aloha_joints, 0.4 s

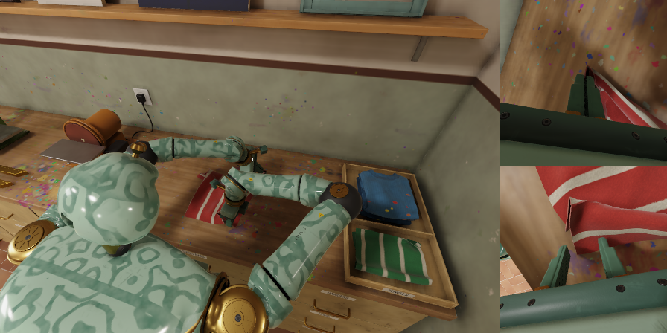R joints 121 34 -109 122 -106 79 -22, 430 -87 33, 4 14 -99, 100 -9 3, 42. L joints 113 -5 -108 59 105 -54 0, 670 -122 61, 46 -36 -81, -89 -20 -41, 2. Torso joints 219. Base. Camera -9 -299 738, 70 23 -68, 30 -95 -1
[1.971, -0.086, -1.892, 1.026, 1.834, -0.945, -0.006, 0.02, 2.118, 0.587, -1.904, 2.134, -1.850, 1.372, -0.377, 0.38, 0.219, 0.000, 0.000, 0.000]

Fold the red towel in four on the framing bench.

[1.971, -0.086, -1.892, 1.026, 1.834, -0.945, -0.005, 0.00, 2.077, 0.582, -1.929, 2.133, -1.900, 1.338, -0.350, 0.38, 0.219, 0.000, 0.000, 0.000]
